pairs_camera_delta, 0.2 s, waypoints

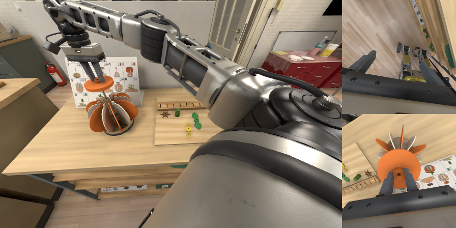R -297 -144 460, 0 71 71, -99 -8 8, 27. L -345 218 69, 0 71 71, 67 -52 52, 110. Base. Head -48 45. Camera 505, 0 -71 -71

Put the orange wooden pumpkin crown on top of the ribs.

R: position x=-4 y=+8 z=+11 rotation rx=-0.1 ry=+0.1 rz=+0.0 grip=-27 | L: position x=+0 y=+0 z=+0 rotation rx=+0.0 ry=+0.0 rz=-0.1 | base forward=+0 left=+0 turn_left=+0.0
